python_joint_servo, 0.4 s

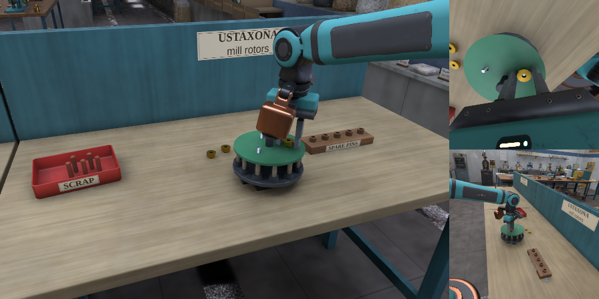R joints 16 -7 112 0 75 -121, 557 -139 912, 0 0 -100, -97 -26 0, 33. Base. Camera 225 545 1294, 53 -70 -48, -79 -61 0
arm.servo_j([0.272, -0.126, 1.958, -0.002, 1.303, -2.105])
arm.gripper.move(0.033)
base.move(0.000, 0.000, 0.000)

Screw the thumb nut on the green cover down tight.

arm.servo_j([0.273, -0.126, 1.958, 0.001, 1.303, -2.629])
arm.gripper.move(0.000)
